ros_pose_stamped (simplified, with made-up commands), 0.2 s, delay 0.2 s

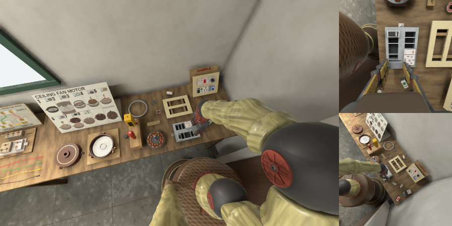R 335 153 117, 2 0 -100, 81 59 1, 43. Camera 29 214 915, 40 15 -91, 35 -94 0
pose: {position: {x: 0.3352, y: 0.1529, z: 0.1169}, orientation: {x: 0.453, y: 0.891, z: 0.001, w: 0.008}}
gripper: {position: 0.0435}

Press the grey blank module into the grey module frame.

pose: {position: {x: 0.3231, y: 0.1555, z: 0.0964}, orientation: {x: 0.470, y: 0.882, z: 0.004, w: 0.006}}
gripper: {position: 0.0337}
